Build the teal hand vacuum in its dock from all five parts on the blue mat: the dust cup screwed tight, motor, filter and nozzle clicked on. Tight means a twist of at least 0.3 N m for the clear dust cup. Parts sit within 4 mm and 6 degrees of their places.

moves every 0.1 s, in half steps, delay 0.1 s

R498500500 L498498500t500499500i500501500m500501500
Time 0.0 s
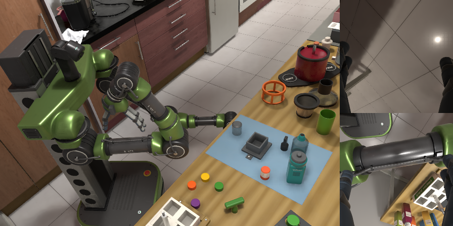C542 R429685439500600500599500488126t500425646i512574647m488574647e474711436 L553841530548588495413548510126t500575645i512426647m488426647e456774541

L496498500500498498500t500491500i500509500m500509500
L492496501498496494500t500488500i500512500m500512500
L480490500495492486500t500489500i500511500m500511500
L466480499490486477500t500489500i500511500m500511500
L452462498485482469500t500489500i500511500m500511500
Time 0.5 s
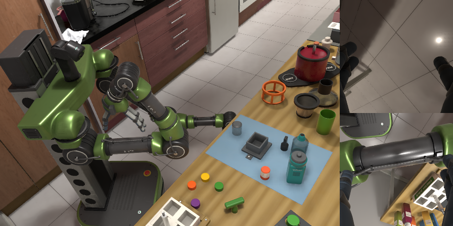C542 R429685439500600500599500488126t500425646i512574647m488574647e474711436 L551840530551586494415551507108t500563646i512438647m488438647e450779542

L442440499483478463500t500492500i500506500m500506500
L436414499479476460500t500490501i500507501m500507501
L434394500477476460500t500498500i500503500m500503500
L436378499475478460500t500491500i500507500m500507500
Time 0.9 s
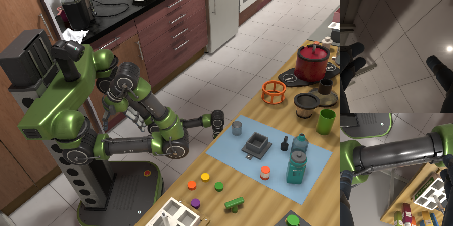C542 R429685439500600500599500488126t500425646i512574647m488574647e473711436 L543830530568573494426567492087t500552646i512448647m488448647e431791544

L440370497475480462500t500478498i500517499m500517499
L446364497475480464500t500496500i500503500m500503500
L453360496475482466500t500507500i500496500m500496500
L459356495473484466500t500513500
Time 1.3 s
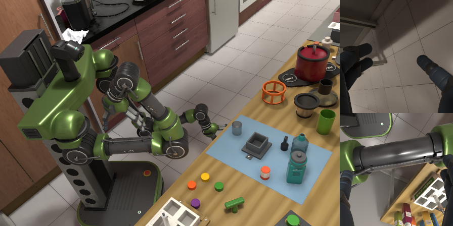C542 R429685439500600500599500488126t500425646i512574647m488574647e473711436 L534810529582557494443578474066t500540646i512457647m488457647e417796546

L465356495473486468500
L471356494473488468500
L477354494473488470500
L483358491473490470500
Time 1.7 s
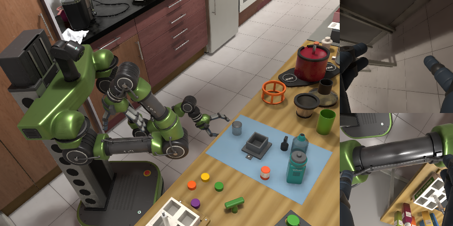C542 R429685439500600500599500488126t500425646i512574647m488574647e473711436 L529787529591541494460582459083t500551646i512450647m488450647e414797547

L487364491476492472500
L493386493478494478500
L496414494485496483500
L498446496489498489500
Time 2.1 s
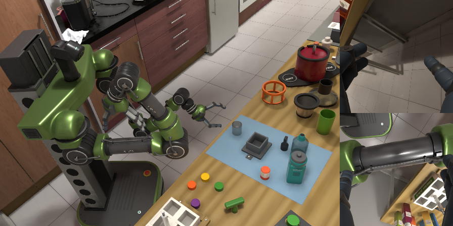C542 R429685439500600500599500488126t500425646i512574647m488574647e473711436 L527766527596527494474580446083t500551646i512450647m488450647e417796546

L498472498
hold
hold
hold
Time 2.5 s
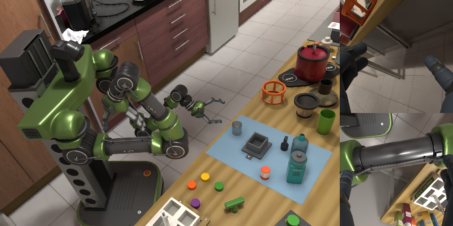C542 R429685439500600500599500488126t500425646i512574647m488574647e473711436 L527761527597523493477579443083t500551646i512450647m488450647e418796546

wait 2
R498498500
R498494500 L500494500
R498486500e500488500 L500486500e504486500
R498476500e500478500 L498474500e502476500
R498466500e500468500 L498464500e500462500
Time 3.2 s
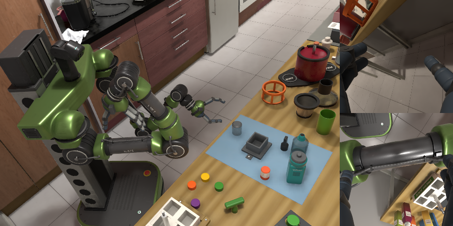C542 R429684439500600500599500488126t500425646i512574647m488574647e474709436 L528759527597523493477579444084t500551646i512450647m488450647e418794546

R496456500e500460500 L498454500e500454500
R498446500e500448500 L498446500e504446500
R498436500e500438498 L498436500e508442499
R498432500e500436498 L498432500e510440499
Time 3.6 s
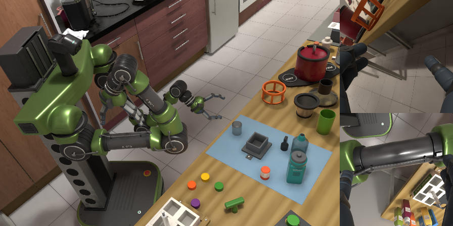C542 R429676439500600500599500488126t500425646i512574647m488574647e474701436 L527751527597523493477579444084t500551646i512450647m488450647e418787546

R498434500e500436498 L498432500e510440499
R498438500e500442500 L498438500e506442499
R498444500e500448500 L498444500e502444500
R498446500e500448500 L498446500e500444500
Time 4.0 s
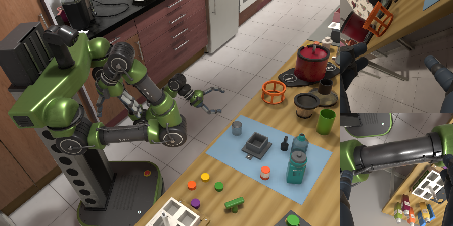C542 R429666439500600500599500488126t500425646i512574647m488574647e474691436 L527741527597524493477579444084t500551646i512450647m488450647e419778546

R498444500e500446498 L498444500e502444500
R498444500e500448498 L498444500e502444500
R498446500e500448498 L498444500e502444500
R496448500e500450498 L498446500e500444500
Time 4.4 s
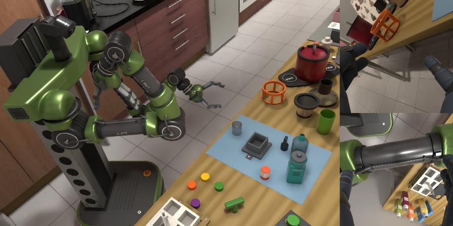C542 R429657439500600500599500488126t500425646i512574647m488574647e474682436 L527733527597524493477579444084t500551646i512450647m488450647e419769546

R496444500e500448500 L498444500e502444500
R496444500e500446500 L498444500e502444500
R498444500e500448500 L498444500e502444500
R498446500e500450498 L498444500e502444500
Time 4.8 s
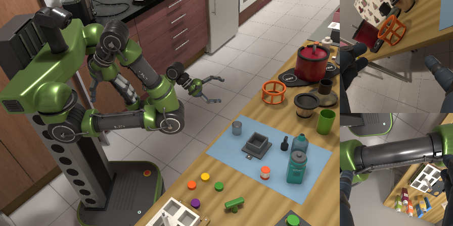C542 R429648439500600500599500488126t500425646i512574647m488574647e474674436 L527724527597524493477579444084t500551646i512450647m488450647e419760546

R498446500e500450498 L498446500e500444500
R498444500e500448498 L498444500e502444500
R498444500e500448498 L498444500e502444500
R498446500e500450498 L498444500e502444500
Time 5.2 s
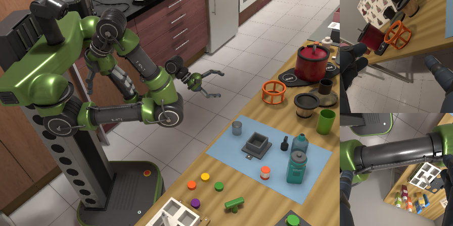C542 R429640439500600500599500488126t500425646i512574647m488574647e474665436 L527715527597524493477579444084t500551646i512450647m488450647e419752546

R498446500e500448498 L498444500e502444500
R498448500e500450498 L498446500e500444500
R498446500e500448498 L498446500e500444500
R496446500e500448500 L498446500e500444500
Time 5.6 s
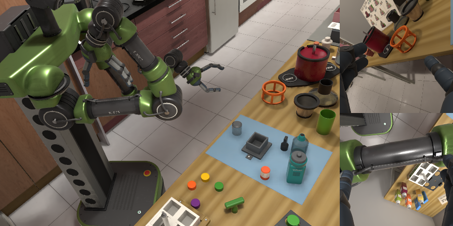C542 R429631439500600500599500488126t500425646i512574647m488574647e474657436 L527707527597524493477579444084t500551646i512450647m488450647e419743546

R496442500e500446500 L498442500e504444500
R496444500e500448498 L498444500e502444500
R498444500e500446498 L498442500e504444500
R498446500e500450498 L498446500e502444500
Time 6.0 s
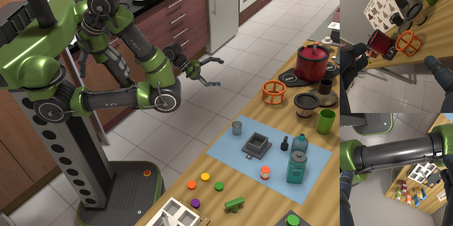C542 R429622439500600500599500488126t500425646i512574647m488574647e474648436 L527698527597523493477579444084t500551646i512450647m488450647e419734546

R498446498e500450498 L498446500e502444500
R498446500e500450498 L498446500e500444500
R498450500e500454498 L498450500e498444500
R496458500e500462500 L498456500e492448501
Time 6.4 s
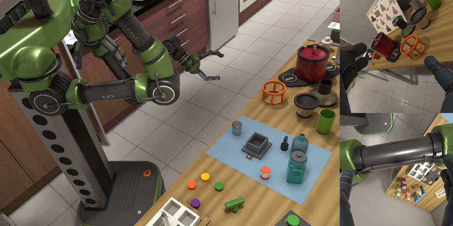C542 R429614439500600500599500488126t500425646i512574647m488574647e474639436 L527690527597523493477579444084t500551646i512450647m488450647e419726546

R496468500e500472500 L498468500e494460501
R496480500 L498478500e498474500
Le502486500
hold
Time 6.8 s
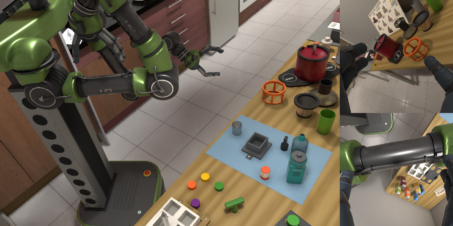C542 R429610439500600500599500488126t500425646i512574647m488574647e474635436 L527686527597524493477579444084t500551646i512450647m488450647e418721546

hold
hold
hold
B502504497
B506511490
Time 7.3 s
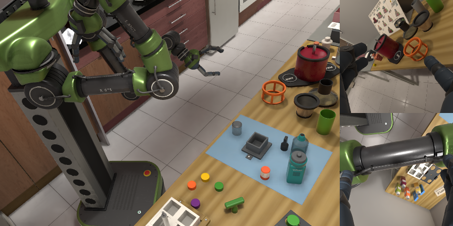C542 R429610439500600500599500488126t500425646i512574647m488574647e474635437 L528685527597523493477579444084t500551646i512450647m488450647e418720547

R500498502 B511521481
B516530474
L502502506 B521538467
B525545461
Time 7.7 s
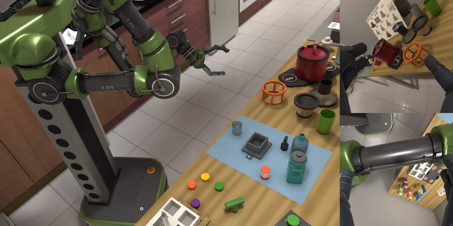C542 R432610445500600500598500481126t500425646i512574647m488574647e477636440 L537685526596523486473579445084t500551646i512450647m488450647e429720553

B528551456
B531555451
B533558448
B535560446
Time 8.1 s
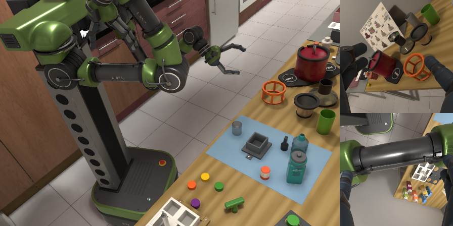C542 R440610457500600500595500468126t500425646i512574647m488574647e483635445 L555685522593523473466579450084t500551646i512450647m488450647e452720564

B535562445
B535561445
B534560447
B533556450
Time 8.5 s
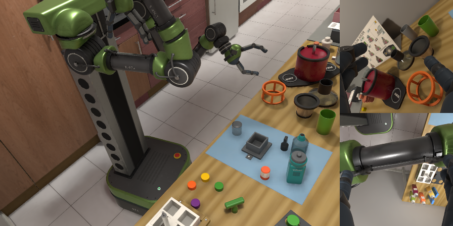C542 R452610470500600500588500453126t500425646i512574647m488574647e492635450 L575686516588523459458579456084t500551646i512450647m488450647e480720573

B530552453
B526546458
B522540465
B517533472
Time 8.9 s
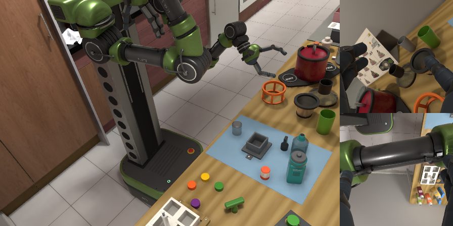C542 R462610477500600500582500443126t500425646i512574647m488574647e499635453 L590686508582524448453579461084t500551646i512450647m488450647e503720577

B513524479
B508515486
hold
hold
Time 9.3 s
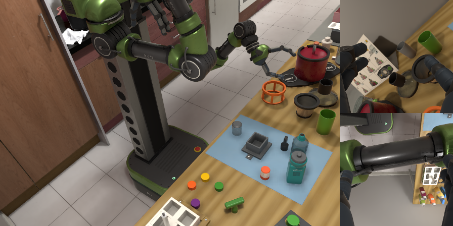C542 R466610480500600500579500439126t500425646i512574647m488574647e502635454 L595686504580524444451579463084t500551646i512450647m488450647e511720577

hold
hold
hold
hold
